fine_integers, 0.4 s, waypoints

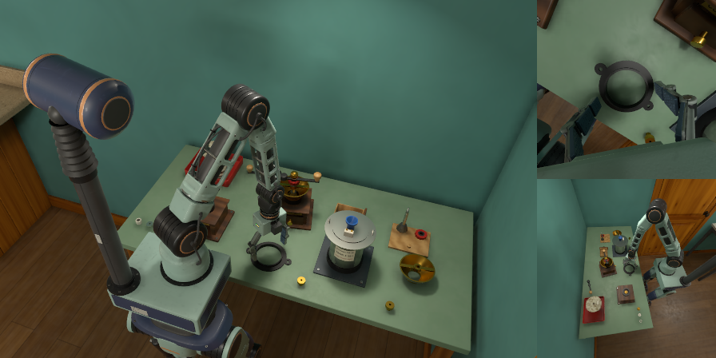R 306 -150 47, -1 1 -100, 81 -59 -1, 114. Base. Camera -604 -461 1274, 69 24 -68, 33 -94 1
30607,-14996,4718,-27901,-14254,58,11355,0,0,0

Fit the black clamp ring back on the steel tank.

30523,-14965,2283,-27917,-14265,45,11354,-12,-7,0
